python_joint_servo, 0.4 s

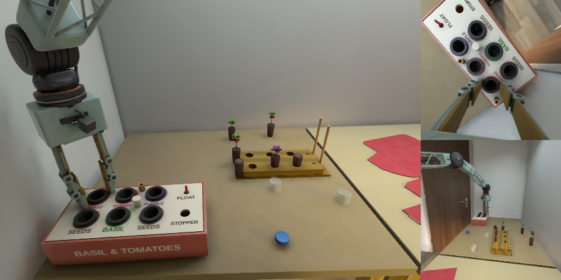R joints 33 68 53 0 58 12, 906 -567 101, 0 0 -100, 71 71 0, 56. Torso joints 221. Base. Camera 606 -108 487, 1 -88 -48, -100 1 -4
arm.servo_j([0.574, 1.192, 0.931, -0.001, 1.021, 0.212])
arm.gripper.move(0.056)
torso.move(0.221)
base.move(0.000, 0.000, 0.000)

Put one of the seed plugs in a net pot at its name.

arm.servo_j([0.574, 1.177, 0.932, -0.001, 1.034, 0.212])
